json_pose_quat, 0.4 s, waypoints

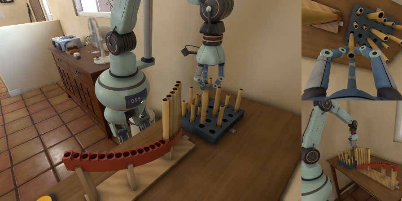R 458 67 229, 0 0 -100, 17 99 0, 12, tips 0 -15 146, 12 7 145, -11 7 145. Base. Camera 780 -421 520, -69 50 -52, 62 79 -7
{"arm": {"position": [0.458, 0.067, 0.229], "rotation": [0.002, -0.086, -0.996, 0.001], "gripper": 0.012, "thumb": [0.000, -0.015, 0.146], "index": [0.012, 0.007, 0.145], "middle": [-0.011, 0.007, 0.145]}, "base": [0.000, 0.000, 0.000]}

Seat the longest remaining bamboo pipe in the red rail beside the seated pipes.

{"arm": {"position": [0.483, 0.006, 0.277], "rotation": [0.002, -0.037, -0.999, 0.000], "gripper": 0.000, "thumb": [0.000, 0.000, 0.137], "index": [-0.006, -0.003, 0.133], "middle": [0.006, -0.004, 0.133]}}
